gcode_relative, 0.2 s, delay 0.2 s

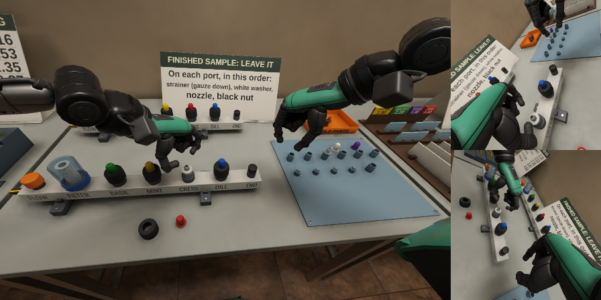R 368 -259 171, 0 0 -100, 82 57 0, 13, tips 15 27 124, 15 66 126, 7 43 74, -10 40 66, -22 39 59. L 432 -42 109, -7 -10 -99, -54 84 -5, 20, tips 17 -22 106, 17 -72 108, 6 -43 74, -10 -41 64, -21 -39 59. Base. Head -19 36. Camera 149 -28 408, 67 -26 -69, -32 -95 5

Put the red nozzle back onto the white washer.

T1 G91 G1 X0.0 Y0.0 Z0.0 A0.0 B0.0 C0.0 S13.3
T2 G91 G1 X0.6 Y0.0 Z5.7 A1.2 B-0.9 C0.0 S20.3
